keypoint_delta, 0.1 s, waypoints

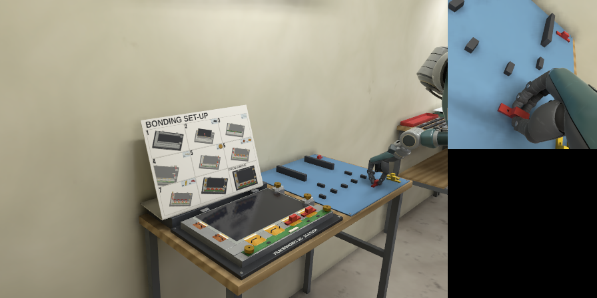R 605 546 1331, 0 100 -1, -60 1 80, 7, tips 14 37 124, 23 58 125, 6 59 124, -10 40 60, -21 40 54. Base. Camera 565, 0 30 95, 100 -1 0

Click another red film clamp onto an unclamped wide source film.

R500498500496500506504500495t502519493i498490496m500492496r500500500l500500500 B500500500
